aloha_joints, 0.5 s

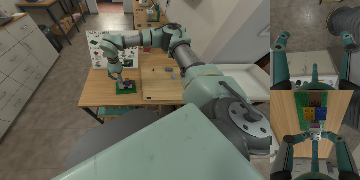R joints 90 28 -96 98 -122 100 90, 504 -109 969, 0 0 -100, -64 77 0, 24, tips 0 -24 147, 21 13 147, -10 6 142. L joints 17 110 1 121 -103 116 -99, 291 449 1166, 0 0 -100, 0 -100 0, 142, tips 0 82 147, 71 -41 147, -71 -41 147. Torso joints 414. Base. Head -27 56. Camera 89 -30 1437, 50 -25 -83, -45 -89 0
[0.290, 1.921, 0.013, 2.113, -1.798, 2.032, -1.736, 1.00, 0.000, 0.082, 0.147, 0.071, -0.041, 0.147, -0.071, -0.041, 0.147, 1.576, 0.487, -1.681, 1.711, -2.128, 1.754, 1.566, 0.17, 0.000, -0.024, 0.147, 0.021, 0.013, 0.147, -0.010, 0.006, 0.142, 0.414, 0.000, 0.000, 0.000, -0.468, 0.978]

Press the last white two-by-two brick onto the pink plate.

[0.290, 1.921, 0.012, 2.113, -1.798, 2.032, -1.737, 1.00, 0.000, 0.082, 0.147, 0.071, -0.041, 0.147, -0.071, -0.041, 0.147, 1.578, 0.477, -1.696, 1.698, -2.129, 1.765, 1.558, 0.06, 0.000, -0.014, 0.143, 0.013, 0.001, 0.142, -0.010, 0.005, 0.142, 0.414, 0.000, 0.000, 0.000, -0.467, 0.978]
